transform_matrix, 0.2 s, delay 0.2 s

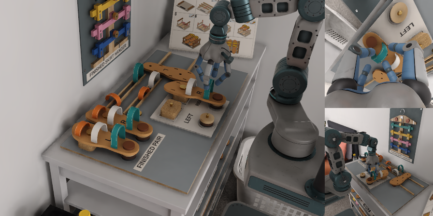R 407 -108 129, 0 0 -100, 100 9 0, 34, tips 0 -27 157, 47 0 158, 0 26 157, -47 0 158. Base. Camera 37 1078 876, 34 -73 -59, -88 -47 6
matrix: -0.088 0.996 0.005 0.407 0.996 0.088 0.000 -0.108 0.000 0.005 -1.000 0.129; gripper: 0.034; thumb: 0.000 -0.027 0.157; index: 0.047 0.000 0.158; middle: 0.000 0.026 0.157; ring: -0.047 0.000 0.158
base: 0.000 0.000 0.000

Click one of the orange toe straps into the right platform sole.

matrix: -0.088 0.996 -0.012 0.451 0.996 0.088 -0.018 -0.093 -0.017 -0.014 -1.000 0.166; gripper: 0.033; ring: -0.048 0.000 0.158
